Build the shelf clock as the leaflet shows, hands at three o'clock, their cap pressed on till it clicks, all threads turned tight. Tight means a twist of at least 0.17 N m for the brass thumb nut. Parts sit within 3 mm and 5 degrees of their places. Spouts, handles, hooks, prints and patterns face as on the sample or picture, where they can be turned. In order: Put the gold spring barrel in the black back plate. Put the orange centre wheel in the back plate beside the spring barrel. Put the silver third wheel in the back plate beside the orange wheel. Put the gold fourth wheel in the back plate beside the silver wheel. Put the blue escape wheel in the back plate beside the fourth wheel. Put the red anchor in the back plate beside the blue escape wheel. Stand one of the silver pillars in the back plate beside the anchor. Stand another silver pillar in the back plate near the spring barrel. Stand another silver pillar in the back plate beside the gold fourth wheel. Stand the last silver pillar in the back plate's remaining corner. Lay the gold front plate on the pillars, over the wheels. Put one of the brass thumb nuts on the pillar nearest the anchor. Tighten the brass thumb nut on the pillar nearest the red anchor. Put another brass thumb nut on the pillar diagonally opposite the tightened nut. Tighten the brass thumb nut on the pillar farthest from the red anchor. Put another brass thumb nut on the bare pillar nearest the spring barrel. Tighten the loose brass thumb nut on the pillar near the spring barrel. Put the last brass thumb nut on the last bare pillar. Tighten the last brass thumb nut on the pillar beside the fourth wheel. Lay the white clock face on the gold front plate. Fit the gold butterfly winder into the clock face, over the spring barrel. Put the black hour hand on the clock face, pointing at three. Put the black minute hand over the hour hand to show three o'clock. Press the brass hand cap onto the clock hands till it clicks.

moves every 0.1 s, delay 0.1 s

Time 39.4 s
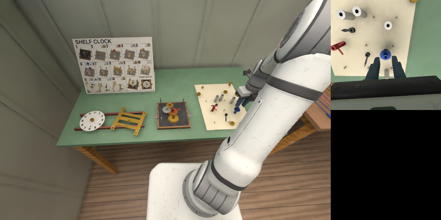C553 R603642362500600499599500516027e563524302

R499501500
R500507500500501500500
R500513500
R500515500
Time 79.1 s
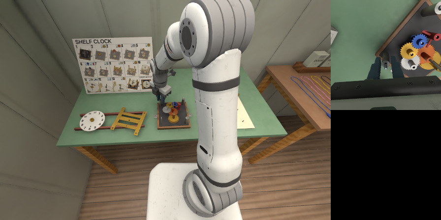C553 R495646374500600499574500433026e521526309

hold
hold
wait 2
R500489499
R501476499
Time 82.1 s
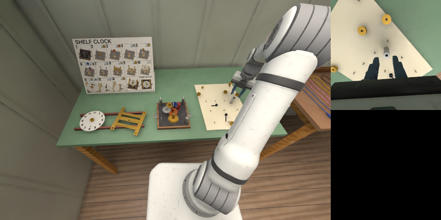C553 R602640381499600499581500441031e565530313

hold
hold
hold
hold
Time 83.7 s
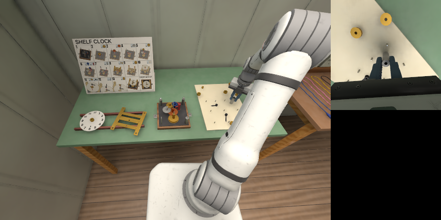C553 R603649381500600500581499442016e567533316

hold
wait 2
R499489500
R496477498
R484471493
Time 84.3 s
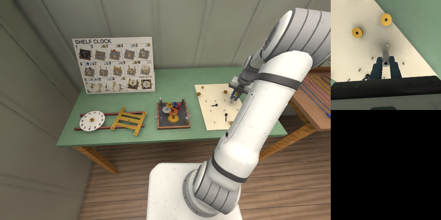C553 R602646381500600500581499442016e567532316

R470474488
R458481485
R452488482
R449491481
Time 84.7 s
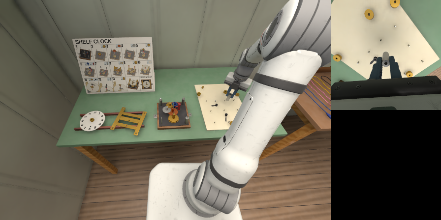C553 R589637376501600500581499442016e559525307

R449491481
R449491481
R449491481
R449491481
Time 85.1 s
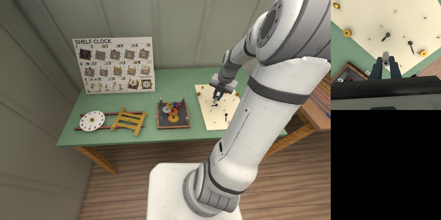C553 R567633367501600500581499442016e548519296

R449491481
R449491481
R449491481
R449491481
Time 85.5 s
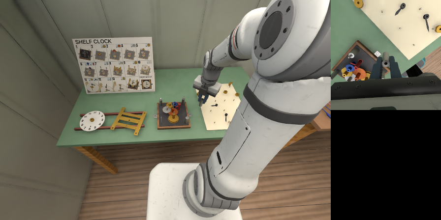C553 R546629359501600500581499442016e541516285

R449491481
R449491481
R448491481
R448491482
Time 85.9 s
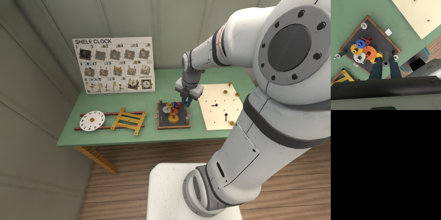C553 R524626351502600500581499442016e537514276

R449492482
R451494483
R455498484
R469507489499500501500
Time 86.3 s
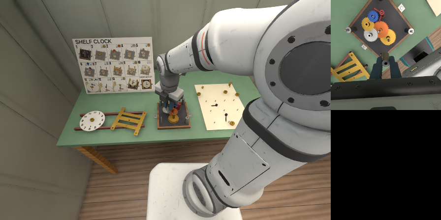C553 R503623343502600500581499442016e536514272

R484514495
R494511499
R498504500
hold
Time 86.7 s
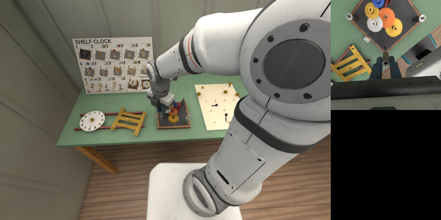C553 R497627341501600499581499442016e533514274

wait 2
R500500500
R500502500
R499506500
R499509500501500500500
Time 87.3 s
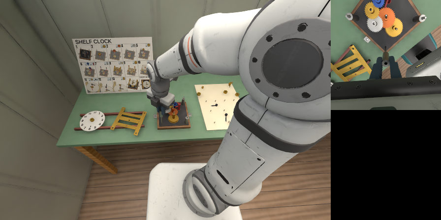C553 R497627341501600499581499442016e533514275

R500510500
R500510500
R500510500
R500508500
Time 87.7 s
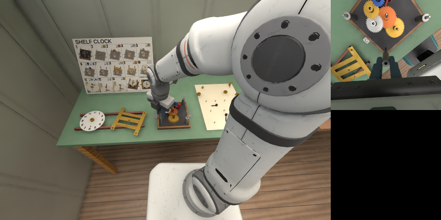C553 R497631341501600500581499442016e532515277

hold
hold
hold
R500507500
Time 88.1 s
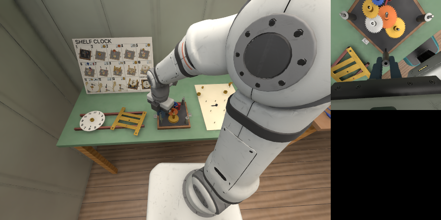C553 R497633341501600500581499442016e531515278

R500515500
R500521500
R500522500
R500520500
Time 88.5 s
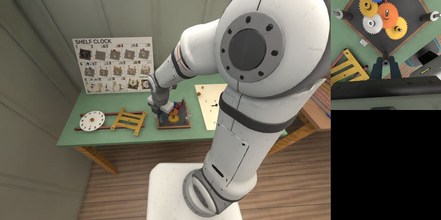C553 R497640341501600500581499442016e529516282

R500515500
R500508500
hold
hold
